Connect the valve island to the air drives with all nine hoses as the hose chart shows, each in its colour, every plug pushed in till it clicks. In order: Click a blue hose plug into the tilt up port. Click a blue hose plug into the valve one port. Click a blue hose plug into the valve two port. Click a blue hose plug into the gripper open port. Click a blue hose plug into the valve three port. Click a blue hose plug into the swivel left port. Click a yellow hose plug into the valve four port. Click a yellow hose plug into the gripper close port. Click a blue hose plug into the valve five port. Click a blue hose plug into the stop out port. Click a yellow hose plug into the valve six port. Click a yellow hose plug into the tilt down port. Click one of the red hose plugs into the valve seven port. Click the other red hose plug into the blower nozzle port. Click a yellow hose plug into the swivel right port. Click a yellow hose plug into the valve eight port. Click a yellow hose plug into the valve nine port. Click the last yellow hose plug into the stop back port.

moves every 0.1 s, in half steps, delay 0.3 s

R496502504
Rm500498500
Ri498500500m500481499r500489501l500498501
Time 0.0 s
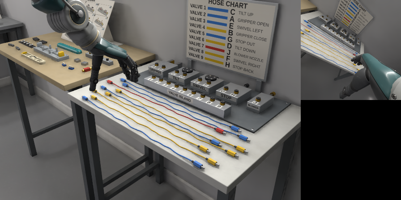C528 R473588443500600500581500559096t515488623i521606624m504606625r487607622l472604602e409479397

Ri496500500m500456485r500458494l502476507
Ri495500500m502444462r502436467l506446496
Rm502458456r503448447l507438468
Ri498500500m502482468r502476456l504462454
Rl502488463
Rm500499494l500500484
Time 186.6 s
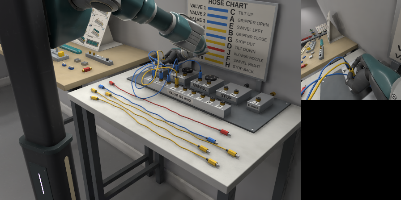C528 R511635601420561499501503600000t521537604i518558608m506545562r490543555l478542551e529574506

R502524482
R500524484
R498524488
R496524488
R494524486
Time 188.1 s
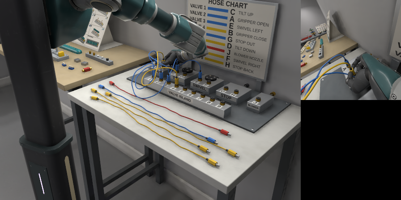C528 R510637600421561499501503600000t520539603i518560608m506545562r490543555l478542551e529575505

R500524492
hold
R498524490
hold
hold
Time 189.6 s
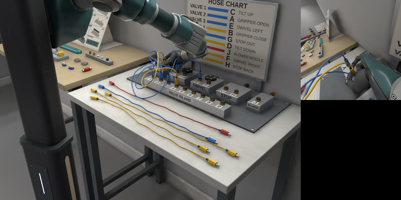C528 R511638599421561498501505600004t521535604i519563608m506545562r490543555l478542551e530575504

R500488500t498496500i499501500m500500506r500498507l500499505
R510466500i500501500r500499505l501499505
R516438500500494496500r500499504l501500503
R520416498500482488500m500500501r500500502l501500502
R510408498502470478500t500499500m500500501
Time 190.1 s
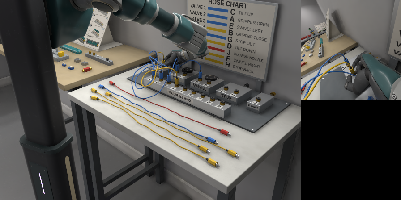C528 R511636599421561498501505600014t518527606i517568608m506544572r490540563l478539557e531575503

R496412494504462472500
R476426488508456468500t500502500i500499500
R458444482510454468500t500505499i500496498m500500499r500500499l500501499
R444462476512452470500t500501500i500498500m500499500r499500500l500501500
R438476474516454470500t500502499i500497499
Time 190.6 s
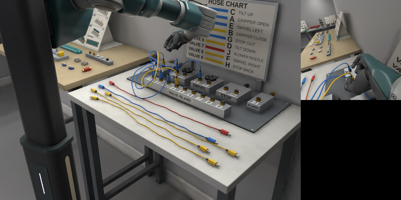C528 R514615598435574483479504598016t517525606i517569608m506544574r490540566l479539560e538561505

R438486474518454472500t500507497i501492497m500500498r500501498l500500498
R440488476520454474500t500500501i500500501m500501500r500500501l500499500
R440492476522454476500t501503499i501496499m500500499r500500499l500500499
R440494476524454478500t500497502i499503502m500500502r500500501l500500501
R440496474524454480500t500498501r500500501
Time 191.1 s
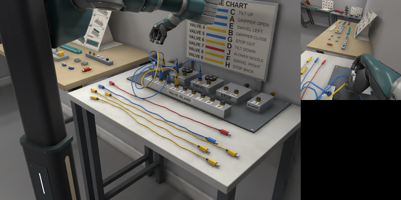C528 R501609592468591473441503580006t517532604i518562606m506543573r490540565l479539559e541552507

R442494476526454482500
R442496476528454484500
R442498476530454486500
R442498474532454490500
R442498474532454494500
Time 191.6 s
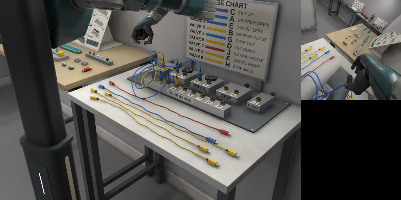C528 R487607586496599488413503549010t518529606i518565608m506543574r490540566l478539559e541549508

R442500474532454496500
R442500476532454498500
R440502474532454500500
R440506472532454504500
R440512472532454506500
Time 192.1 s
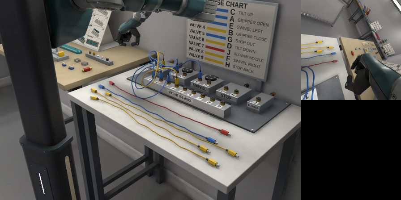C528 R472607581503598519400502509010t517529606i518565608m506543574r490540566l478539559e541551507

R442520474530454510500
R442530474528454512500
R446544476528452514500
R452556478528452516500
R460570482526452518500
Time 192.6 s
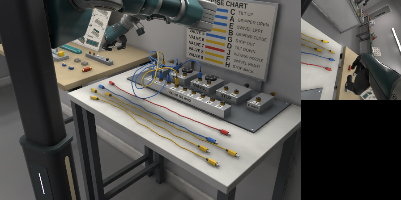C528 R456610576485588545406501467010t517529606i518565608m506543574r490540566l478539559e539558505

R464580484520458516500
R468586486510468510500
R474580488504478504500
R480564490
R486542494500498498500
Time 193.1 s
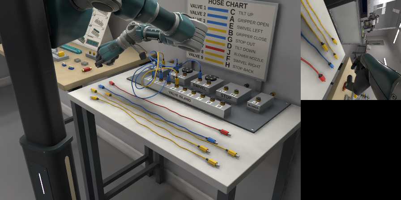C528 R444627571454573551426500433010t517529606i518565608m506543574r490540566l478539559e532574503

R492520496
hold
hold
hold
hold
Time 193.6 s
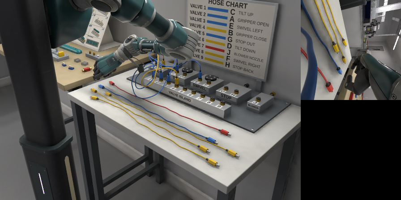C528 R440640570450572548431500428010t517529606i518565608m506543574r490540566l478539559e525581504

hold
R500500500
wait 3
R496516500
R494532502
R492540500
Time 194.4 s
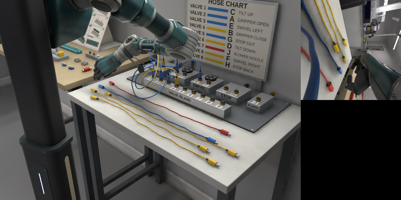C528 R441640570450572548431500428010t517529606i518565608m506543574r490540566l478539559e525581504

R496540500
R498534500
R498522500
R498510498
hold
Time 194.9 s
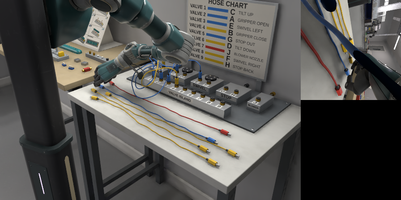C528 R440649570450572548431500428010t517529606i518565608m506543574r490540566l478539559e522584504

hold
R498500500
hold
R498506500
R498512498
R496508498500500502500
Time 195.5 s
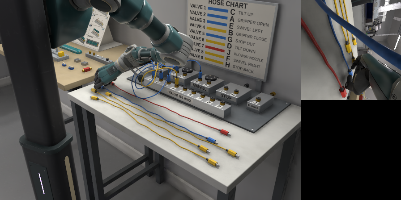C528 R440651570450572548431500428010t517529606i518565608m506543574r490540566l478539559e520586504

Rt500503500i500498500
R498506498t500505500i500496500
R498508498
Ri501496501
R500508500i501496501
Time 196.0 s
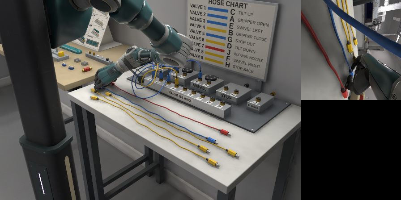C528 R440652570449572548431499428010t517529606i518564607m506543574r490540566l478539559e520586504

hold
Rt501497500i500498500
Rt501504498i501494498m500500499r500500499l501500499
Rt502511494i502488494m500500497r500500497l501500497
Rt502517491i503484491
Rm500500497r500500497
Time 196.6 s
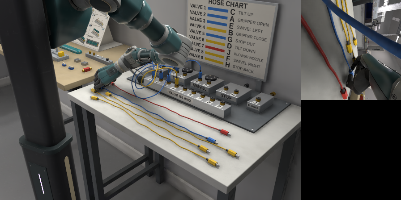C528 R439652570449572548431499428005t517533606i518561607m506543574r490540566l478539559e519586504

Rt503516491i503484492m500500497r500500497l501501498
Rm500500497l501501498
Rt503516491m500500497r500500497l500500498
Rm500500497r500500497l500500498
R500504500
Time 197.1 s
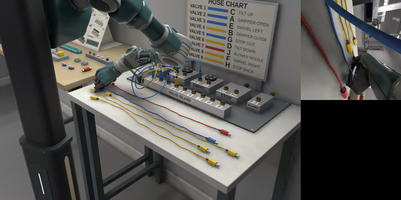C528 R440652570449572548431499428002t517535605i519560606m506544570r490540562l479540556e519586504

R500482498m500500497r500501497l500501498
R500452498500500498500
R504420494498506496500t502515491i503486492m500500497l500501498
R510402490494516492500t500511493i502490495m500501498r500501498
R512392486486530486500t499507496i501494497m500501498
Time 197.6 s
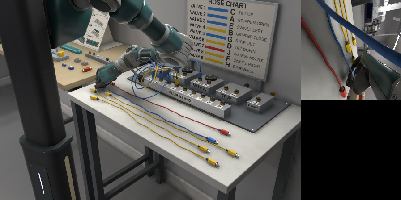C528 R440649570450572548431499428002t518535606i518559607m506544565r490540558l478541553e520586504

R512390486478542482500m500501499r500501499l500501499
R514396484474546482500r499502500
R518406484472548484500t500508495i501493496
R528420484470548486500t501510494i502491495
R538432482468548490500t501512493i502490494
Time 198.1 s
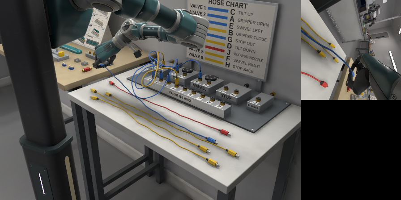C528 R444623567470582548415500447003t518535606i518559607m506545562r490542556l478542551e533571504

R546448480468548494500t501514492i502488494
R552462480468548494500t501513492i502489494
R554476482466546496500t501511494i502491495r500500499
R554484484468546500500t501507496i501494497
R556492484468546504500
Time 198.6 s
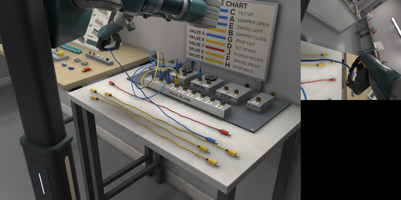C528 R454606562494595532401500483003t518535606i518559607m506545562r489543556l478542550e542555503

R558496484468546506500e524480456
R558498486468548508500
R558498486470548510500t500509496i501493497
R560500486470546512500
R562500486472546514500
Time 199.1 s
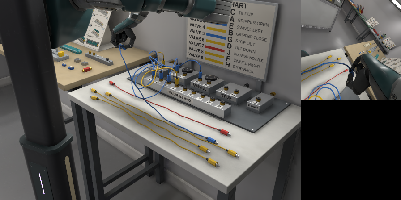C528 R471602556499600500405499530003t518534606i518559607m506545562r490543555l478542550e548549493

R564500485474546518500
R566502485476546520500
R568502485478546522500
R570502485480546524500
R572506483482546526500
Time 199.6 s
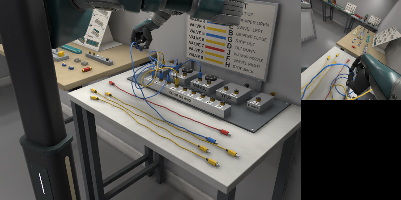C528 R488602552480595478426500568002t517535606i518559608m506545562r490543555l478542550e553546477

R574506479484546526500
R580508477488546528500
R584508477490548530500
R586516473492548530500
R588526471494546528500
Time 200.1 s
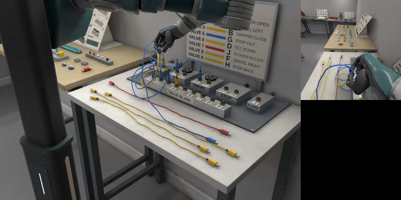C528 R507602547448583479462500592002t517535606i518559608m506545562r490543555l478542550e555545459

R588544469498546526500
R584560471500544522500
R570570475500532512500t502509495i502491496
R552572482500516504500t502511494i502490495
R532564488500506500500t502513492i502488493
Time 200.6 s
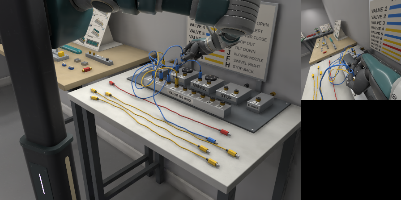C528 R531610541424565504505500600002t517535606i518559608m506545562r490543555l478542550e553543444

R518548492t501515491i502487492
R506526496t502514492i503487493
Rt501510495i502492496
Rt501508495
Rt501508496i497493496
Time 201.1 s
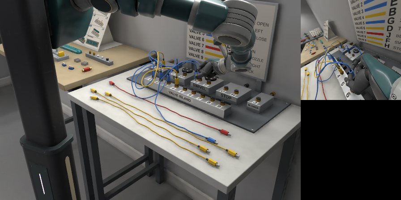C528 R543626537423562513516500599002t517535606i519559608m506545562r490543555l478542550e552550446

Rt502508496
hold
hold
hold
hold
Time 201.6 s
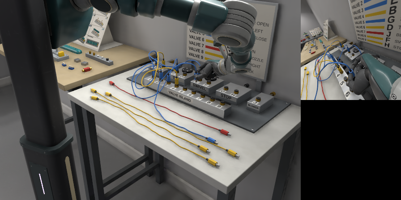C528 R542626537423562513516500599002t517535606i518559608m506545562r490543555l478542550e552550446

hold
R482502500498500500500
R464508502494502500500
R454514502490502500500
R456516502490500502500
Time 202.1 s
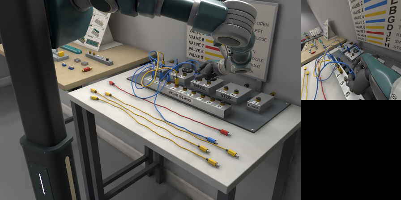C528 R542626537423562513516500599002t517535606i518559608m506545562r490543555l478542550e552550446

R466518502492500500500
R478516502
R488508500500500500500
hold
hold
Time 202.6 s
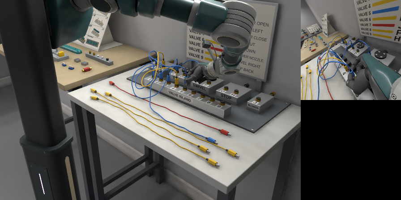C528 R533631538423563508517508598002t517535606i518559608m506545562r490543555l478542550e552551447

R498498500
hold
R498500500502500500500
R498502500510500502500
R498504498516502504500
R496506500512502504500
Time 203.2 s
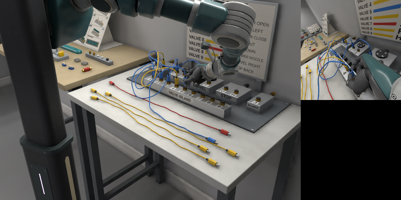C528 R532631538422562509517507598002t517535606i518559608m506545562r490543555l478542550e551552447

R494508504
R494508504
R496508502
R496508500t500509495
R498510498t500511494i502491495
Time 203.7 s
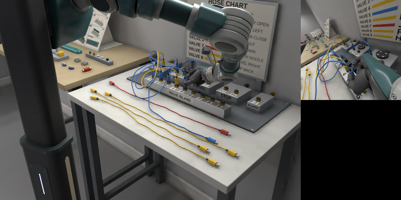C528 R532633539421560514518500598002t518535606i518559608m506545562r490543555l478542550e550555447

R498512496t500512493i502489494
R498496498t500514492i503487493
R498494498
hold
Rt500514492
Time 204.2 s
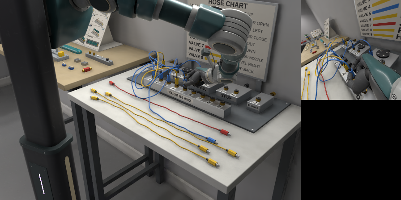C528 R531634539421560514518500598001t519535605i518558607m506545562r490543555l478542550e550556448

hold
hold
R498498496510500500500t499510495i502491495
R498500494520500500500t499508496i501492496
R498504494i501493496
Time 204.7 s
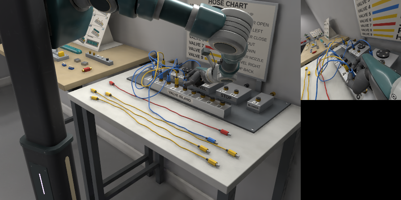C528 R531634539421560514518500598001t519536606i518558607m506545562r490543555l478542550e550556447

R498510496i502492496
R498516498500498500500t500510494i502490494
R498518496t500512493i503488493
R500518494t499514493i502487493
R500518492t499515492i501485492
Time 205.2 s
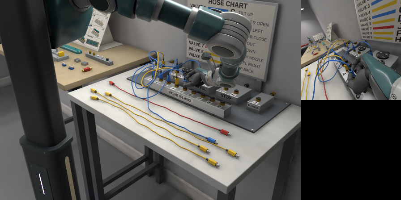C528 R531635538421558520518491598001t519536606i519558607m506545562r490543555l478542550e549558446

R498514496t499517491i497485492
R496514498
Rt499515492i501483490
Ri503483488
R498510496
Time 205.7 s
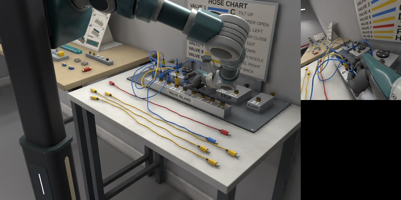C528 R532636538421558519517490598000t520537605i521559608m506545562r490543555l478542550e549559447

hold
hold
R498512494
R496516494
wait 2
R498508492t499511495i502487493
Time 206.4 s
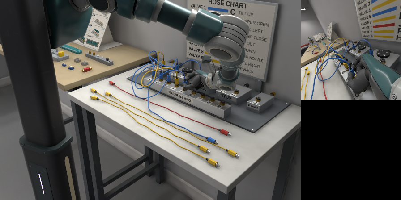C528 R531637538421558519517490598000t519537605i519559607m506545562r490543555l478542550e549560448

R498502492t500504499i501495498
R498502494t500499500i501500500
Rt500498500i500501500
Rt500498500i500501499
Rt500497501i499501499
Rt500494500i500505499m500500502r500499501l500499501
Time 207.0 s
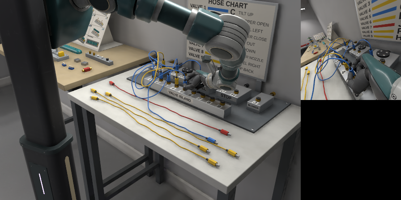C528 R531637538421558519517491598000t519537605i518560608m506545562r490543555l478542550e549560447

Rt499494501i499505500m500499506r500499502l501497503
R496498498t498495501i499505500m500499508r500499505l500498504
Ri499501500m500499507r500499504l501498506
R502488498t499496500i500502500m500500506r500499506
R512466494t499497500r500499505l501500504
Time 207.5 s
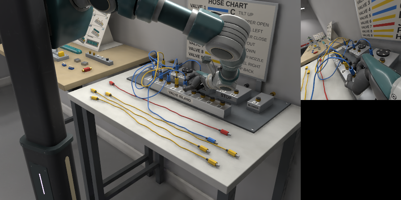C528 R531637538421558519517491598010t519531605i518566607m506544565r490542557l478541551e549560447

R518440482500504492500r500499505
R518420464496510478500r500500502l500500502
R514416444492516466500m500500501r500500501
R509428430488520458500
R507446422486522452500t501502500i500499500
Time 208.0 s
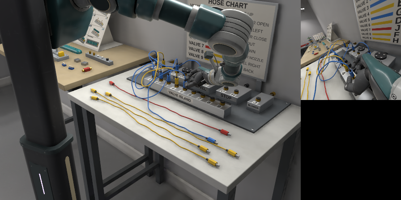C528 R534631536422560520518491598016t517526606i517569607m506544574r490540565l479539558e550554443

R507466420484522452500t500504499i500496499m500500499l501500500
R509480420482520452500t500501500i500499500m499500500
R511488422480520452500t500502499i500497499
R515492424478522452500t501508498i501492497m500500498r500500498l500500498
R521496426476522454500t500500501i500500501m501500500r500500501l500500501
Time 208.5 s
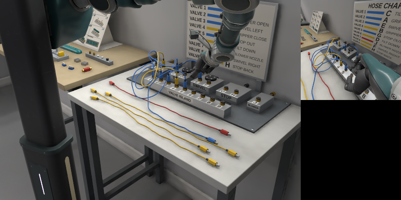C528 R539615518455587522532493594014t517527606i517568607m506544574r490540566l478539559e546521425

R529498428474520454500t501504499i501496499m500500499r500500499l500500499e486450504
R537500428472520454500t500496502i499503502m500500502r500500501l500500501
R539500426472520456500
R535502424470520456500m500500501r500500501
R527510420468520456500
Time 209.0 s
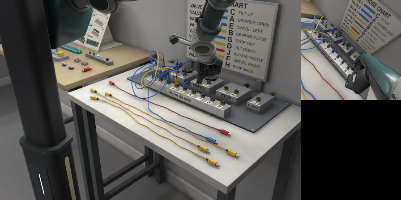C528 R546614496499600505548496588008t518531605i518564607m506543573r490540566l479539559e539504419

R517522418466522458500
R507540420464522460500
R493564424464520462500
R477580436470518470500
R466582452482514482500
